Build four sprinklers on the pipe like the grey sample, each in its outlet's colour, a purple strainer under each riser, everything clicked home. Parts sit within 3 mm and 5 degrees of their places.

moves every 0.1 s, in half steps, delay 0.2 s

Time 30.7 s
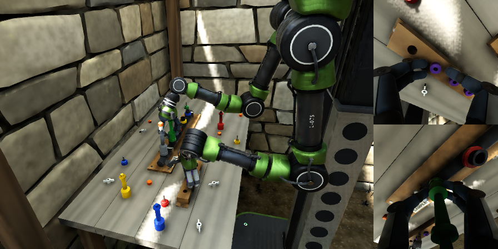C529 R474647489504600504579495562022t500482643i512521645m488522646e567617498 L494660423500600500469500595031t500525629i512477631m488477631e582619387

hold
L503502499
Lt500500502
Rt500517493i500485495m500485495 Lt500496501i500505500m500505500
R502498501t500501500i500499500m500499500 L503504499t500495500
R500500500t500499500i500501500m500501500 Lt500495500i500505500m500505500
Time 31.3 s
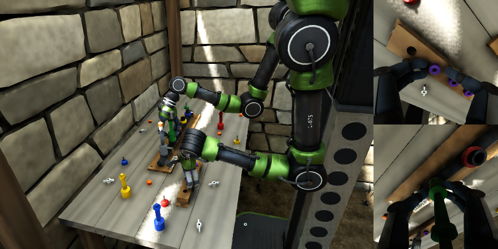C529 R474646489504600503579495562022t500481643i512521646m488521646e567617498 L494660423500600500469500595030t500525630i512477631m488477631e582619387

Rt500498500i500503500m500503500 Lt500495500i500505500m500505500
Rt500497500i500503500m500503500 Lt500495500i500505500m500505500
Rt500491500i500508500m500508500 Lt500495500i500505500m500505500
R502492501t500489501i500508500m500509500 Lt500496501i500505500m500505500
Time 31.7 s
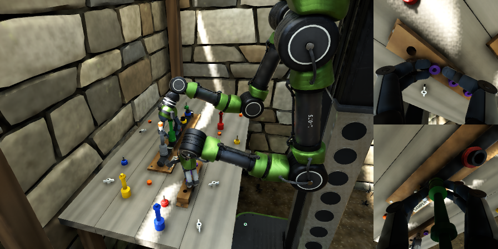C529 R474646489504600503579495562028t500479644i512523646m488524646e567617498 L494660423500600500469500595019t500519629i512483631m488483631e582619387

R502476501m500506500 Lt500501501i500505500m500505500
R503454499 L503498499t500499500i500501499m500501499
R503432499t500498501 L503488499t500498499i500502498m500502498
R503420499 L502476501i500501498
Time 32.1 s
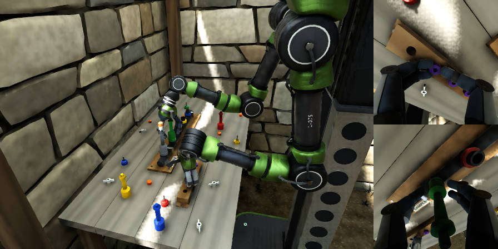C529 R474644489504600503579495562046t500468645i512531646m488532647e567617498 L494660423500600500469500595012t500517629i512487632m488487632e582619387

R502420501 L502466501t500496499i500502499m500502499
R500434513 L504458508
R498452531 L506452519500498500500
R496472562 L509442543500496500500
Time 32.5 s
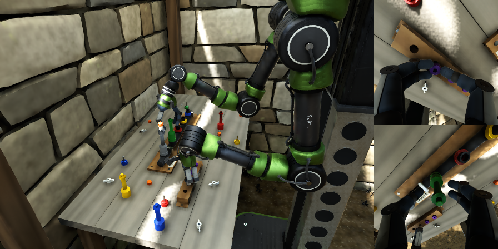C529 R474632489504600503579495562048t500467645i512532646m488532647e563616498 L494656423500600500469500595012t500516629i512487631m488487631e582620388

R498488596 L512434571498494499500
R500500620 L514430597498494499500
R504508634500502500500 L512434616498492499500
R507514637499502502500 L509444625498494499500
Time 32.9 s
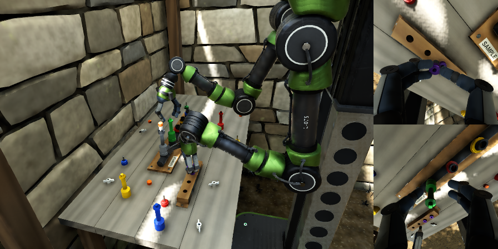C529 R473627500504600503579495562048t500467645i512532646m488532647e559614500 L495647430500600499467501594011t500515629i512487631m488486631e578620387

R512518637499504502500 L505454630
R515522633 L502464633498502499500
R517524632499504502500 L500472635498506499500
R520526631 L495480635498510499500
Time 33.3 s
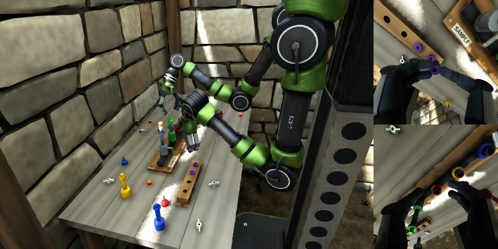C529 R474630523504600502580496560048t500467645i512532646m488532647e559613508 L496638451501600498464502593011t500515629i512487631m488486631e566621390

R524526632499502504500 L493486637501512498500
R526528633 L490490638501514498500
R526528631499500504500 L488496637500516500500
R529530630499498502500 L486500637500514500500
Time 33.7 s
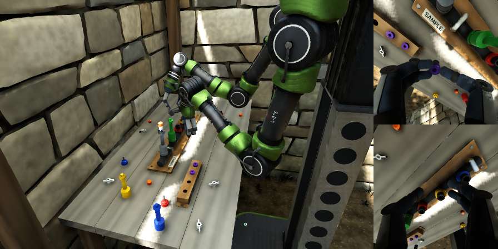C529 R477634545502600501580497559048t500467645i512532646m488532647e560612516 L495635474501600496469504595011t500515629i512487631m488486631e553620403

R529530628499496502500 L487504635500510500500
R532532626499496502500 L485508634
R534532625499496502500 L485510634
R538532622499496502500 L485512630
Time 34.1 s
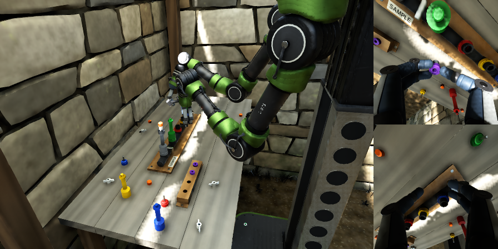C529 R481640567501600500580499560048t500467645i512532646m488532647e560610525 L493635497501600495477505597011t500515629i512487631m488486631e544615418

R537530618 L484512625
R535528604 L484512611
R532524588 L486510594
R525522565 L489510570
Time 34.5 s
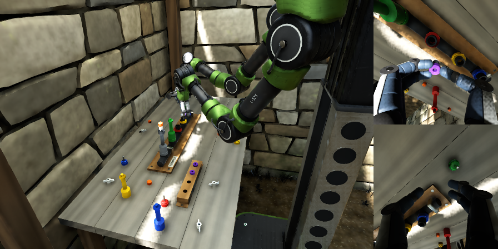C529 R487646588500600499578501562048t500467645i512532646m488532647e559605535 L490637520502600494477506597011t500515629i512487631m488486631e538607433

R517518544 L495512547
R511514525 L498512525
hold
hold
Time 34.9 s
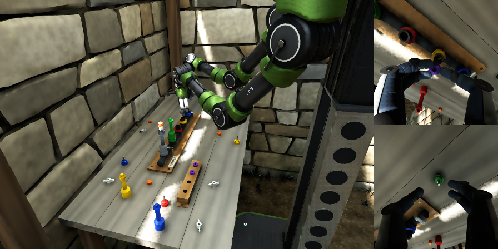C529 R491650599500600499578500562048t500467645i512532646m488532647e559601543 L488639532501600495477505597011t500515629i512487631m488486631e534600443

L501500498
hold
hold
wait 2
R501498496 L501498496
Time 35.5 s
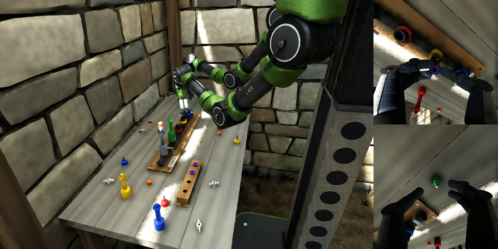C529 R491651600500600499578500562048t500467645i512532646m488532647e559601544 L488640533501600495477505597011t500515629i512487631m488486631e534599444

R502496494 L500498494
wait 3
R501498498
hold
R501500498t500504500i500497500m500496500
R501516496t500503500i500499501m500498500 L503496499492500499500
R503534497t500505499i500497500m500497500 L502498501484500497500
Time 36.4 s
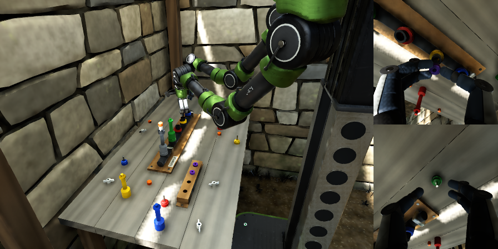C529 R491651600500600499578500562048t500467645i512532646m488532647e559601543 L488640532501600495477505597011t500515629i512487631m488486631e534599444

R504552495t500501500i500500501m500499500 L501498503477500494500
R503560497t500504499i500497499m500496499 L499498502477500494500
R503554497t500500501i500498500m500498500 L500502500482500496500
R501540498t500503500i500497500m500498500 L501506498t500497498i500501500m500503498
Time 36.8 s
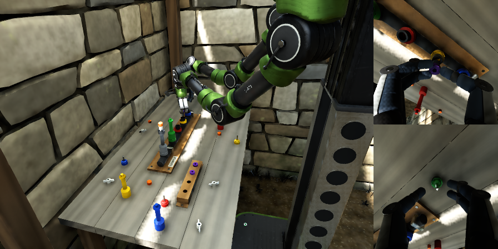C529 R491655600500600499578500562041t500471645i512530647m488530647e559601543 L488640532503599488477512597011t500515629i512487631m488486631e533596447

R501520498t500499500i500499500m500500501 L503514497
Rt500499500 L503520497
L503526497
L501532496t500499499
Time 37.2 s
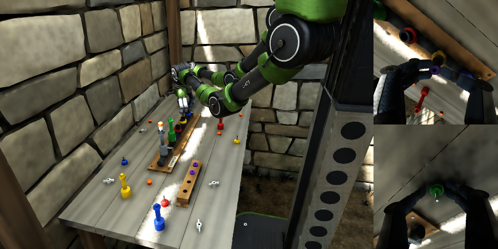C529 R491663600500600499578500562037t500473645i512527646m488528646e559601543 L487641533504598480477520595011t500515629i512487631m488486631e531592451

L501528498
L501522498
hold
hold
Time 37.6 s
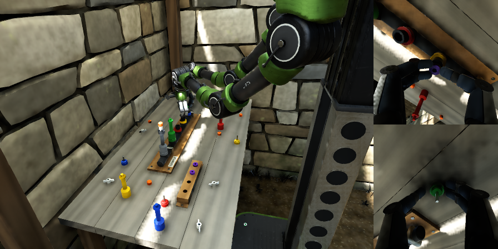C529 R491663600500600500578500562039t500471645i512527646m488527647e559601543 L488646533504598480477520595011t500515628i512487631m488487631e531592451

Rm500501499 L501500496
hold
hold
Rt500505500i500496500m500496500 Lt500499500m500501500
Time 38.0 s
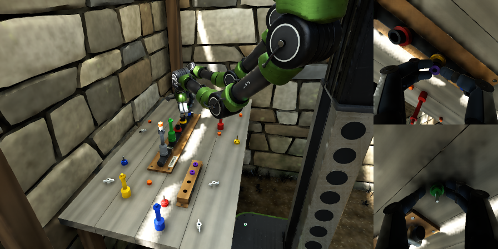C529 R491663600500600500578500562039t500471645i512527646m488528647e559601543 L488648533504598481477520595011t500515628i512487631m488487631e531592451

Lt500500501i500501500m500501500
Rt500505500i500496500 Lt500502500i500498500m500498500
Rt500505500i500496500m500496500 Lt500503500i500497500m500497500
Rt500505500i500496500m500496500 Lt500504500i500495500m500496500
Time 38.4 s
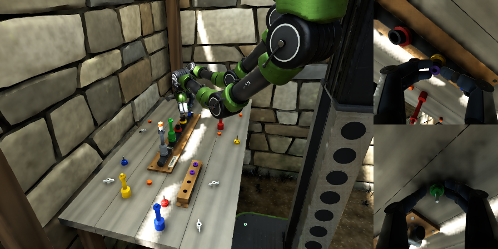C529 R491663600500600499578500562034t500474645i512525646m488526646e559601543 L487648533504598481477520595012t500515628i512487631m488486631e532592451

Rt500505500i500496500m500496500 Lt500508500i500491499m500492499
Rt500505500i500496500m500496500 Lt500505501m500493500
Rt500505500i500496500m500496500 Lt500504501m500495500
Rt500501500i500501500m500501500 Li500498500
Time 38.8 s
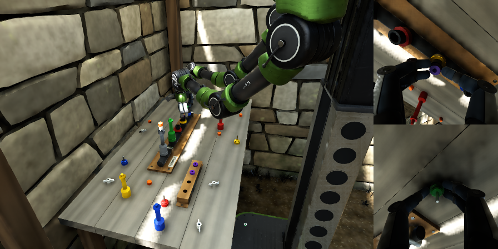C529 R491663600500600499578500562024t500480645i512521646m488521646e559601543 L487648532504598481477520595021t500520629i512482631m488482631e532592451

Rt500513495i500491497m500491497
Rt500525487i500481492m500481492
Rt500533480i500473488m500473488
Rt500530482i500473488
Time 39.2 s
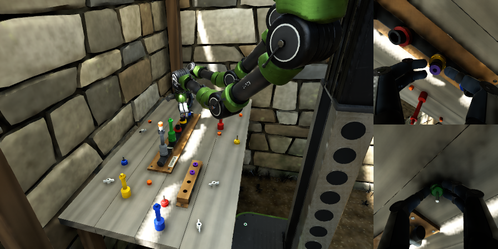C529 R491663600500600499578500562021t500482646i512520646m488521646e559601543 L487648532504598481477520595029t500524630i512477631m488478631e532592451

Rm500473488
Rt500528484 L503490497
Ri500472487 L503478497
L506466489
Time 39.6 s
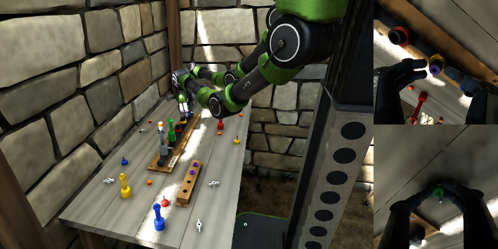C529 R491664600500600499578500562017t500485643i512519646m488520646e559601543 L487648533504598481477520595029t500524630i512477631m488478631e532592451

L511460474502500501500
L518460447502498501500
L525466418504496501500
R502492494 L531474392504496501500
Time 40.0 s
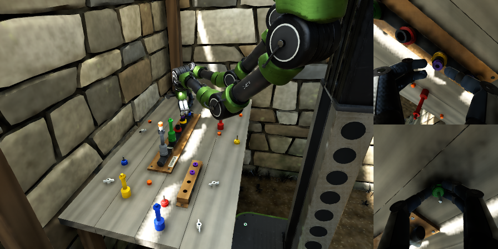C529 R491664600500600499578500562017t500485643i512519646m488520646e559601543 L488644531504598481477520595029t500524630i512477631m488478631e532594450

R499480491 L535486375506494502500
R495466477 L534498366506494500500
R488454460 L531508363506492500500
R481442435500498500500 L527514361506494500500
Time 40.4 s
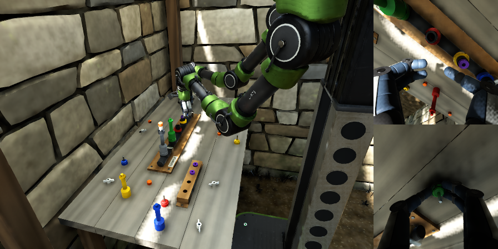C529 R491663599500600499578500562017t500485643i512519646m488520646e559601543 L493639516503599484475516595029t500524630i512477631m488477631e538605437

R472434413500492500500 L525518361508494503500
R469430395501488498500 L522522362508494503500
R467430384501482498500 L518524363508496503500
R467432377503480499500t500527485m500472487 L514524363508496503500
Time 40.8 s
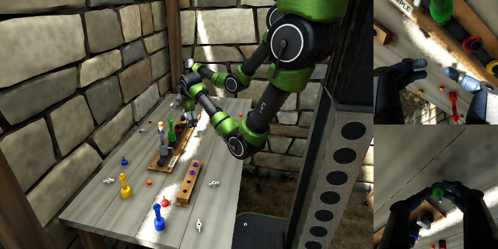C529 R488654591500600500578500563017t500485643i512519646m488520646e560605537 L497641494503599489471512595029t500524630i512477631m488477631e547616417

R468434374501480498500 L512524363508498503500
R469436372501484498500 L507524363508498503500
R471440370501490498500 L503524362508500503500
R474442369503496499500 L498522365
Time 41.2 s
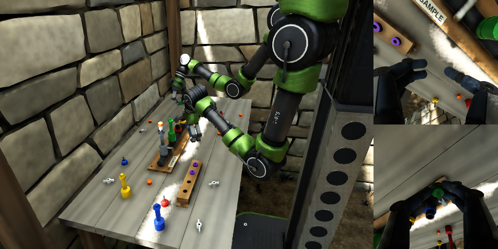C529 R482643571501600501570499571017t500485643i512519646m488520646e558608529 L500645471502600494469506595029t500524630i512477631m488477631e558621398

R476444368501504498500 L496520372505502504500
R477446366501510498500 L491516387
R479446367501516498500 L490514404503500503500
R481450365501520498500 L490514429502500501500
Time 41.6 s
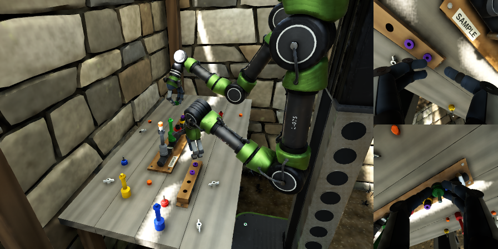C529 R478633550502600503568497573017t500485643i512519646m488520646e557610520 L500649449501600498469502595029t500524630i512477631m488477631e572621386

R483452366501520498500 L492518453
R488454365500518500500 L496518475
R493456363500512500500
R496460364
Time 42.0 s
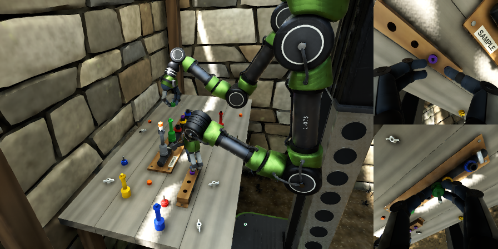C529 R474625527503600503575495566017t500485643i512519646m488520646e556611512 L498652435500600501469499595029t500524630i512477631m488477631e579620385

R502466368
R505474382
R509486398
R511500423
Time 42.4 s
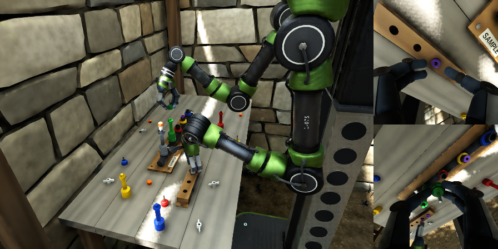C529 R473618505504600503578495562017t500485643i512519646m488520646e554612503 L497653434500600500469500595029t500524630i512477631m488477631e580620385

R507512452t500527486i500471486
R506516475
hold
hold
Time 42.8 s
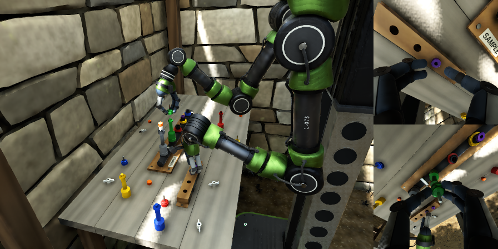C529 R474617490504600503578495562017t500485643i512519646m488520646e555612498 L497653434500600500469500595029t500524630i512477631m488477631e580620385

R502500501
hold
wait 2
L502500501
R503500503 L503500503
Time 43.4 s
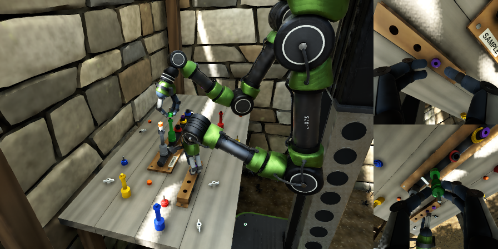C529 R474619489504600503578495562017t500485644i512519646m488520646e556613498 L497653434500600500469500595029t500524630i512477631m488477631e580620385

hold
hold
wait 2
R499500497499500497500 L503518499
R497504497497500495500 L503534499
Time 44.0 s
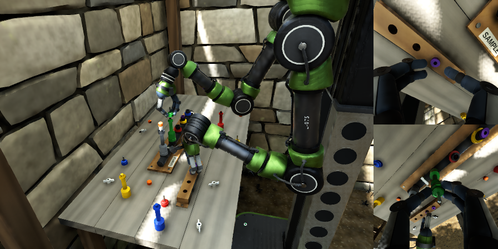C529 R474619489504600503578495562017t500485644i512519646m488520646e556613498 L497653434500600500469500595029t500524630i512477631m488477631e580620385

R497508497 L503540499
R498510499497500497500 L500534500
R500516500 L500520500
R502522501
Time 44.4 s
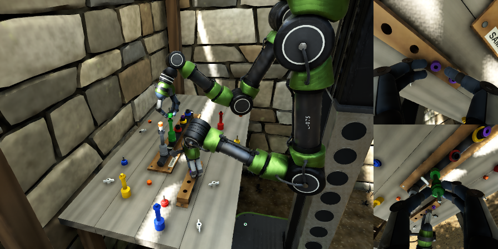C529 R474620489506600502578494562017t500485644i512519646m488520646e555612498 L498659434500600500469500595029t500524630i512477631m488477631e581619384

R503530499
R503536499
R501538498
R501540498t500526487m500472487
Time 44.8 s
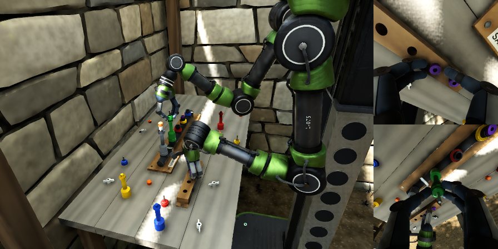C529 R474623489506600501578494562017t500485644i512519646m488520645e557613498 L497660434500600500469500595029t500523629i512477631m488477631e581619384

R501534498500500500500 Lt500501501
Rt500529483i500474490m500474490
R500520500
R500512500 Lt500501501
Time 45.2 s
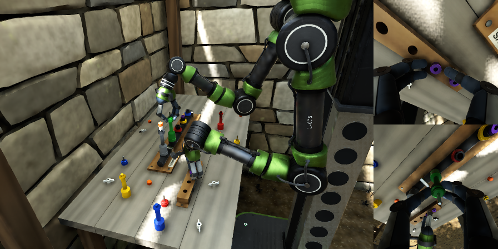C529 R474625489505600501578495562017t500485643i512519645m488520645e558613498 L498660434499600500469499595029t500524629i512477631m488477631e581619384

R500510500
Lt500502501
hold
hold
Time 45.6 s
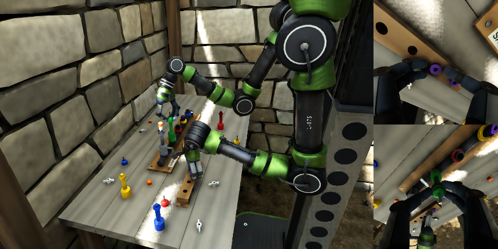C529 R474625489506600502578494562017t500486643i512520646m488521646e557613498 L498660434500600501469499595029t500523629i512477631m488477631e581619384

R503508499t500515493i500486495m500486495 L500504500t500496500i500505500m500505500
R503506499t500501500i500499500m500499500
Rt500499500i500501500m500501500 Lt500495500i500505500m500505500
Rt500498500i500502500m500502500 L501504498t500496501i500505500m500505500
Rt500497500i500503500m500503500 Lt500496501i500505500m500505500
R503500499t500489501i500507500m500507500 Lt500496501i500505500m500505500
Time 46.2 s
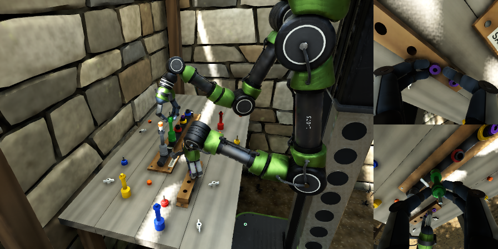C529 R474625489506600501578494562020t500484643i512522646m488523646e557613498 L497660435500600501469499595022t500520629i512481631m488482631e581619384

R503484499t500484502i500510500m500510500 Lt500496501i500505500m500505500
R502464501t500488502i500507500m500506500 L503502497t500501501i500505500m500503500
R502440501i500503500m500502500 L503494497t500499500i500501500m500501499
R506424502 L503484497t500497498i500501498m500502498
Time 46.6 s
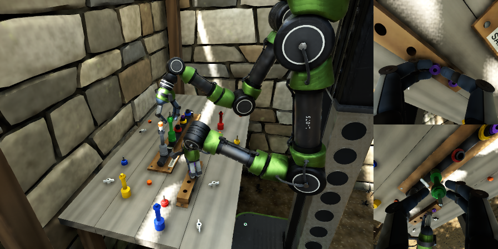C529 R474626489506600501578494562036t500475644i512528646m488529646e558614498 L497660435500600501469499595013t500516629i512486631m488486631e581619384

R519420506500502500500 L503472499
R536426512500504500500t500499500 L501464503t500496498i500502499m500503499
R561448524500508500500 L500458513
R584470538499512502500 L496454526
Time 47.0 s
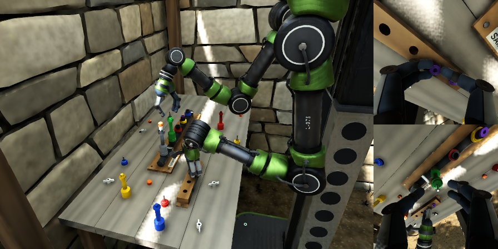C529 R474615489506600501578495562045t500469645i512531646m488531646e553611498 L497658434500600500469500595012t500516629i512487630m488487631e581619384

R604498553499516502500 L495446553t500498500
R616518564499518502500 L495440580498500499500
R618534571499516502500 L500438603
R617542574501514503500 L502442616498500499500
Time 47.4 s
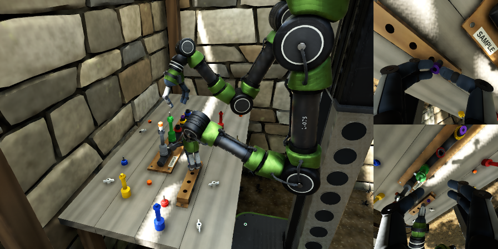C529 R486608494505600500582496557046t500468645i512531646m488531646e558614500 L497651438500600500469500595010t500515628i512487631m488488631e577620385

R614548576501508504500 L506450622
R613550577501502504500 L505456626498500499500
R612554577499496504500 L504462628
R609556578501492503500 L502468629498500499500t500498499
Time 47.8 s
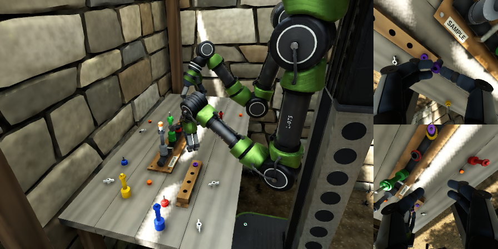C529 R505615507502600500587498550046t500468645i512531646m488531646e578620501 L496641456500600499469501595010t500515629i512487631m488488631e564621392

R603558576501490503500 L495474631
R596556572 L488480631498500499500
R582552563 L478486630
R569546552501498498500 L469494625
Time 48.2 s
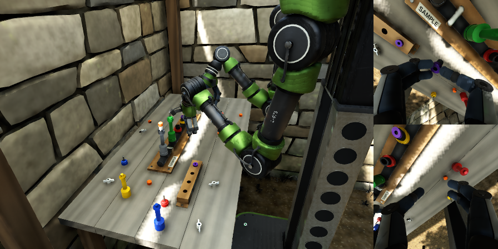C529 R523624520500600500585500553046t500468645i512531646m488531646e598621496 L496636478501600497469503595010t500515629i512487631m488488631e552619405

R551538538 L456502614500500500500
R534530524 L447508598
L441514575
R508508503 L444520553
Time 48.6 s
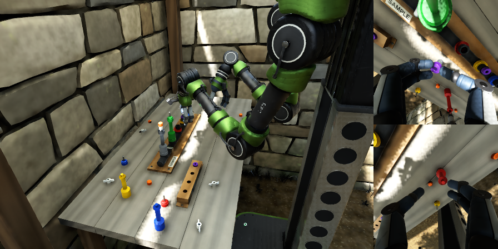C529 R536632530500600499584501555046t500468645i512531646m488531646e604620489 L492634499501600496469505595010t500515629i512487631m488488631e543614421

L459526529
L477526513502498501500
L491518503
L498510499
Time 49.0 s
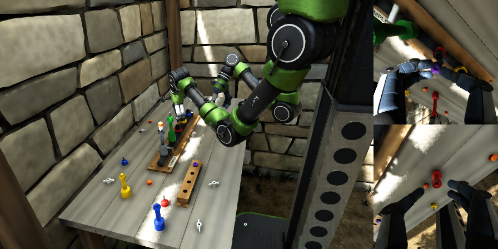C529 R538635532500600500584500555046t500468645i512531646m488531646e605620487 L482638510501600495469505595010t500515629i512487631m488488631e536608430

hold
hold
hold
hold
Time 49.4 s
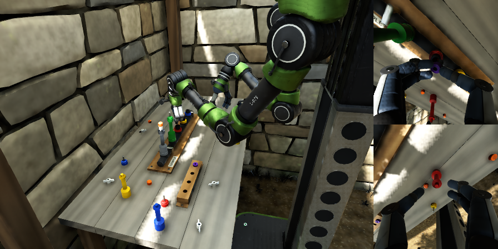C529 R538635531500600500584500555046t500468645i512531646m488531646e605620487 L481640511501600496468504595010t500515629i512487631m488488631e536608430

hold
hold
R501498496 L501498496
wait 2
R501520496 L501498498489500496500
R501544496 L503498499479500493500
R503576497 L504496499470500490500
R503594499 L504498499470500490500
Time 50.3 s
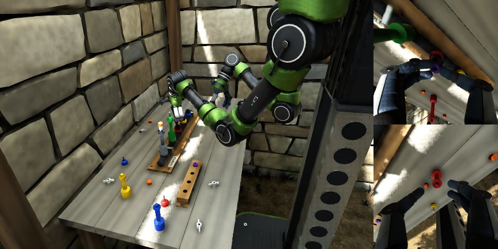C529 R538635531500600500584500555046t500468645i512531646m488531646e606620487 L481640511502600495468506595010t500515629i512487631m488488631e535608430

R503602499 L504502499477500492500
R503596499 L503506499
R501574496 L501514496
R501548496 L501520498
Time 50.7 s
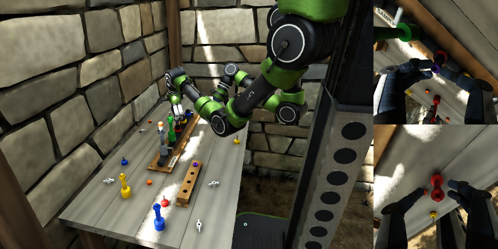C529 R538649531501600499584500555046t500468645i512531646m488531646e610619482 L481640511507597478469523592010t500515629i512487631m488488631e532602438

R501524496 L501528498
L501532498
L501528498
L501522498
